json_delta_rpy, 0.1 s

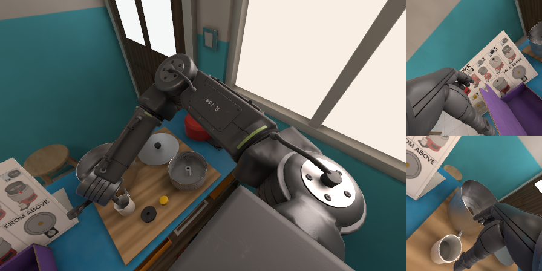R 483 -25 148, 0 0 -100, 99 -14 0, 81, tips 13 -9 104, 18 84 106, 3 87 105, -10 88 102, -24 87 86. L 451 348 364, 0 0 -100, -100 0 0, 81, tips 13 10 103, 18 -89 104, 3 -90 105, -11 -90 102, -24 -88 86. Base. Head -47 47. Camera 108 -56 666, 46 -50 -73, -73 -68 0

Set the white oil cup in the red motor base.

{"right": {"position": {"x": -1.5, "y": 0.3, "z": -9.2}}}
